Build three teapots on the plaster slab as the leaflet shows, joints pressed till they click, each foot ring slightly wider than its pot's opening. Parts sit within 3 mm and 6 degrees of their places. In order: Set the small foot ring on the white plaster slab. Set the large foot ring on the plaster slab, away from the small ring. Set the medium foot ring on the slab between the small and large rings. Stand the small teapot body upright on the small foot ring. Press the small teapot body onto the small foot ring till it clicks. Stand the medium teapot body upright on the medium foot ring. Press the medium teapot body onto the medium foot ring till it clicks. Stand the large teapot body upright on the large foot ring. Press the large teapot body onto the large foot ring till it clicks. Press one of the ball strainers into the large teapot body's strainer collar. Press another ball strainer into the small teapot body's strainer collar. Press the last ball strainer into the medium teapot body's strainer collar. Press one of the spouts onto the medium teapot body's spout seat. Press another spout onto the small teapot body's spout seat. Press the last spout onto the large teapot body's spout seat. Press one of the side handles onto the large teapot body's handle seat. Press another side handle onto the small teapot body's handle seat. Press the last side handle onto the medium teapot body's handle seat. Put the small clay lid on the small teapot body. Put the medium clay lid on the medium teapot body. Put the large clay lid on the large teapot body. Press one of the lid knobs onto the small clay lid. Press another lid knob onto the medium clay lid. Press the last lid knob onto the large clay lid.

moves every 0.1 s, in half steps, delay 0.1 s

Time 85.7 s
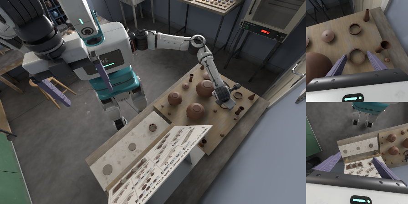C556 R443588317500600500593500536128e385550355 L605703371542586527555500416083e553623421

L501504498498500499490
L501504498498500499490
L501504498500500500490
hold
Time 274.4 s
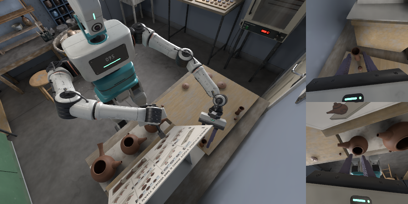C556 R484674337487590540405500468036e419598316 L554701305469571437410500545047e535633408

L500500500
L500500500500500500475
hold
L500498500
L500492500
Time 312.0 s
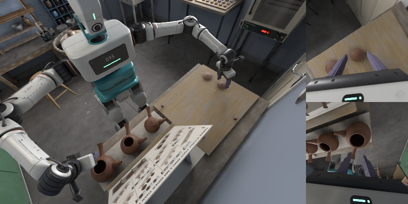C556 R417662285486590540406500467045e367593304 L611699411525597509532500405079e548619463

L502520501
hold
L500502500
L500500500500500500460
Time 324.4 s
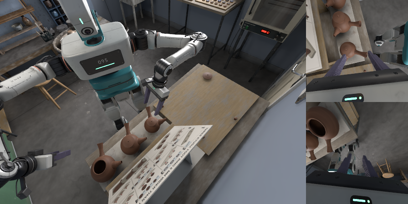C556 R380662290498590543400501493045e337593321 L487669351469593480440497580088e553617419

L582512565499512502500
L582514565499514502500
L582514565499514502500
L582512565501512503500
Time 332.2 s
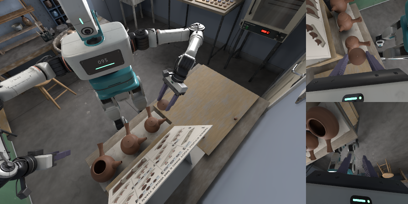C556 R380662290497591542400500493045e337593321 L500664350458587474447500585070e554617440

L422488426498488499500
L422490426498486499500
L422492426499486502500e477492399
L424492427499488502500
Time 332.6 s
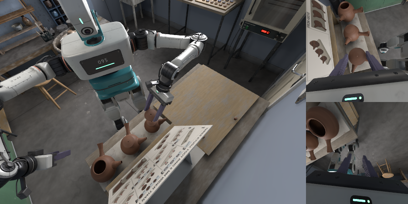C556 R380662290497591542400500493045e337593321 L482662334461587470439500579070e553617417

L425492425498488499500
L425492425498486499500
L422494426499486502500
L422496426499488502500
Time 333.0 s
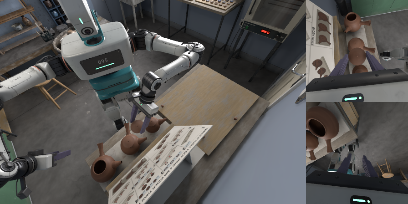C556 R380662290497591542400500493045e337593321 L465661317464587466432500573070e544615395

L424498427497488501500
L424498427498488499500e430486428
L425500425498486499500e420484430
L425502425497486501500e417488437
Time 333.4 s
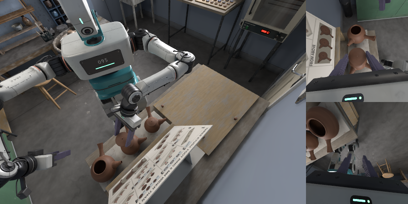C556 R380662290497591542400500493045e337593321 L448660301467587463426500567070e529613376

L424508427499488502500
L425510425497488501500
L426518426498486499500
L431528430498486499500
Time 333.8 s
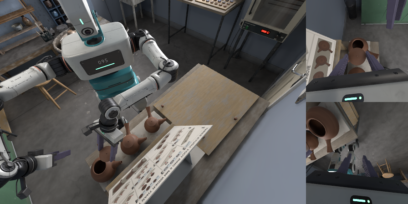C556 R380662290497590542400500493045e337593321 L433662287470587461420500560070e509611363

L449534448497490501500
L471538467497494501500
L490526484499496502500
L498510495
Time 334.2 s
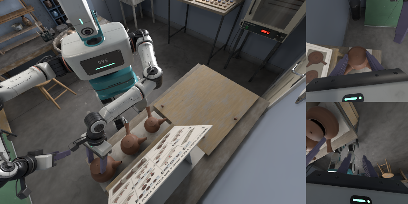C556 R380662290497591542400500493045e337593321 L421670275473587458416500554070e492614357

hold
hold
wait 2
L502502501505500509500
L504506500510500516500
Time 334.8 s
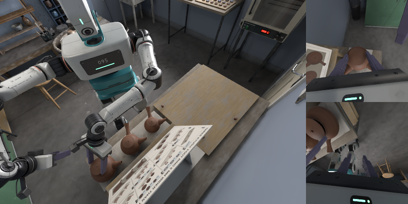C556 R380662290498590543400501493045e337593321 L421670275473587458415500553070e492615357

L504510500509500513500
L500510500
L498510499
L500508500499500497500
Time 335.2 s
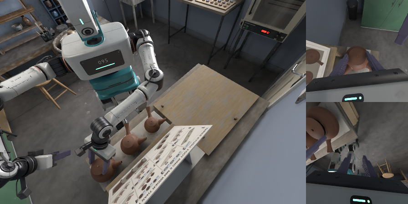C556 R380662290497590543400500493045e337593321 L422672275466586462416490553070e493618358

L500506500496500494500
L500506500492500489500
L500508500493500488500
L499508502493500490500
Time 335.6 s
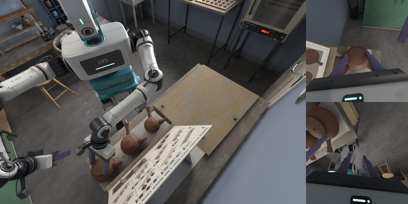C556 R380662290498590543400500493045e337593321 L422673275469586461416494553070e493618358

L500506500
hold
hold
L502502501
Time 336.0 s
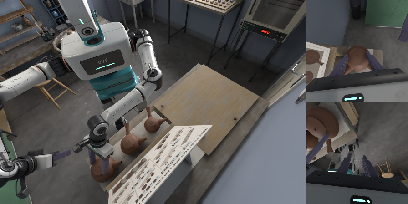C556 R380662290498590542400500493045e337593321 L422674275473586457415500553070e492617357

L502500501500500500512
hold
hold
hold
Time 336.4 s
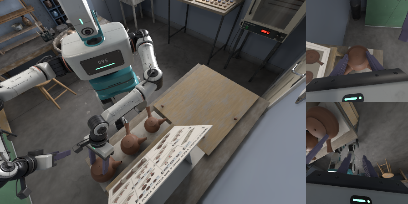C556 R380662290498590543400501493045e337593321 L422674275473586457415500553070e493617357

hold
hold
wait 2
L501490503
L502480505
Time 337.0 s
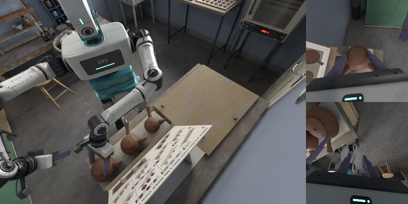C556 R380662290498590543400501493045e337593321 L422674275473586457415500553082e493617357

L504470506
L508460511500502500460
L524446529500510500460
L542438548500520500460
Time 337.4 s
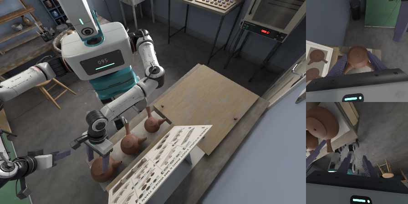C556 R380662290498590543400501493045e337593321 L423666277473586457416500555081e495614358

L557452566500528500461
L565472579500534500500
L569488583502536501500
L571498584503536499500
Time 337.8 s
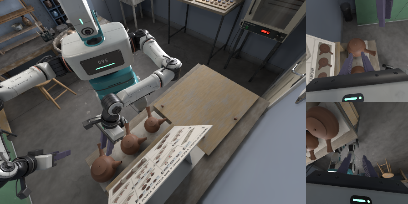C556 R380662290498590543400501493045e337593321 L436657292464586463430501571033e513611365

L571504584503536499500
L571510584503536499500
L571514584503536499500
L571518584503536499500
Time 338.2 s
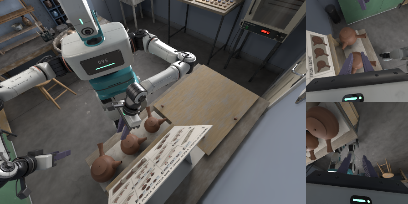C556 R380662290498590543400501493045e337593321 L451658310456586474451501587033e531615378

L573522585503536499500
L573524585502536501500
L571526584502534501500
L569528583503534499500
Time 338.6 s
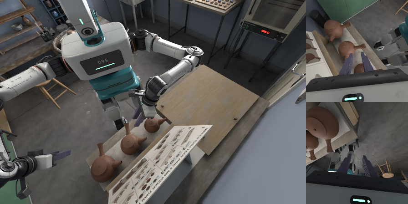C556 R380662290498590543400501493045e337593321 L467662328451586486475501597033e543620394

L569532583503536499500e530508569
L569534583503536499500
L569538583503536499500
L568540580502536501500
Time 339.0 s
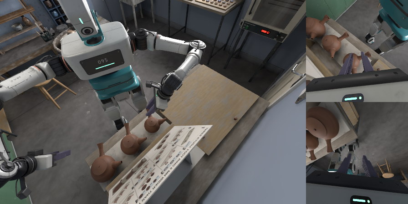C556 R380662290498590543400501493045e337593321 L482669346450587499501501600033e550623410

L567544578500536500500
L564550576501536498500
L559562572501534498500
L552568564501534498500
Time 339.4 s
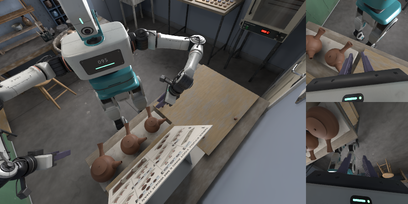C556 R380662290498590543400501493045e337593321 L496679364451586513527501596033e553625424

L533562547501528498500
L516552527501520498500
L506530511501510498500
hold
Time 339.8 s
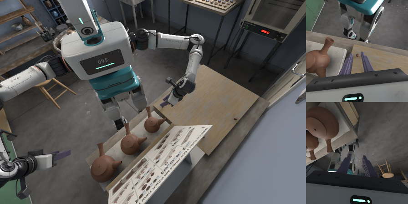C556 R380662290498590543400501493045e337593321 L502692372455587522544501590033e553627430

hold
L500500500500500500500
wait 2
L496518500
L493534501
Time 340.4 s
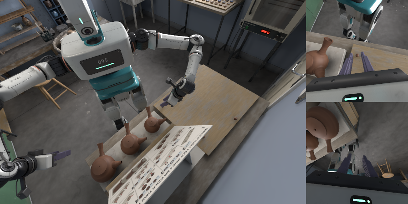C556 R380662290498590543400501493045e337593321 L502693372455587522545500590033e553628430

L492538503
L494534504
L495526502
L495518502
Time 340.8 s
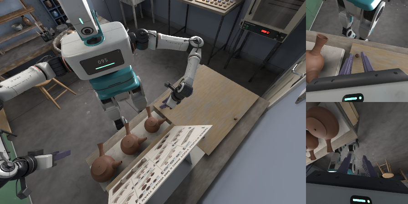C556 R380662290498590543400501493045e337593321 L501700373455587522545500590033e553630429

L497510501
hold
hold
L500500500501500498467
Le501494494
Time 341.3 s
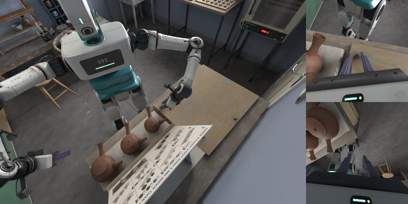C556 R380662290498590543400501493045e337593321 L500702373455587522545500590033e553631429

hold
hold
hold
hold
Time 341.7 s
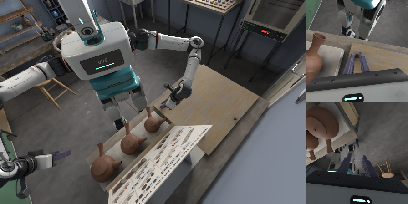C556 R380662290498590543400501493045e337593321 L500702373456587522545500590016e553630429

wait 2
L500494500
L498486499
L498478499
L497468496
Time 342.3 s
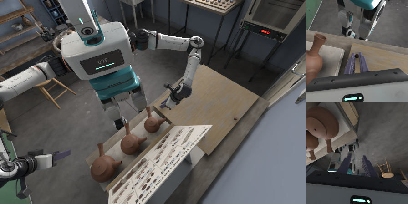C556 R380662290498590543400501493045e337593321 L500701373456587522545500590016e553630429

L490442478500492500500
L481420456500484500500
L471416438500478500500
L467424425500476500500
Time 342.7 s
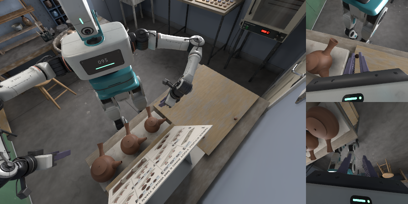C556 R380662290497590542400500493045e337593321 L498689368455587519539500592016e553627426

L463432414500474500500
L460440411499474502500e486484431
L458452405499474502500e480484429
L460466406498474499500e477488432
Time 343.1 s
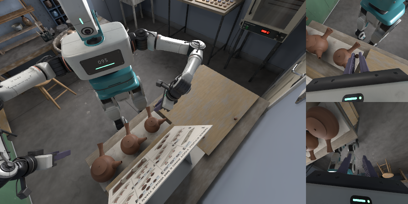C556 R380662290497590542400500493045e337593321 L490674350452587511521499598016e551625412

L469494428498478499500
L482518454497484501500
L492518479
hold
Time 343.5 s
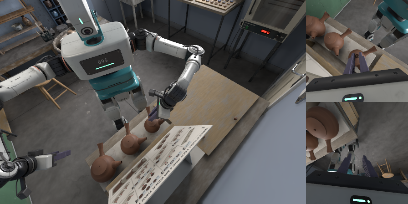C556 R380662290497590543400500493045e337593321 L484671335451587503505500600016e547624401

L500502500
L500502500500498500500
hold
hold
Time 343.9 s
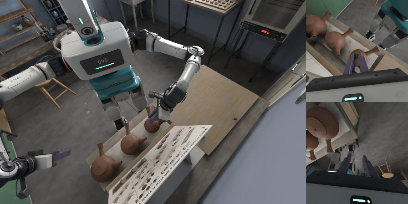C556 R380662290498590543400501493045e337593321 L483672334451587502504500600016e547625401

L502504501501500498500
L502508501
L502512501
L500512500
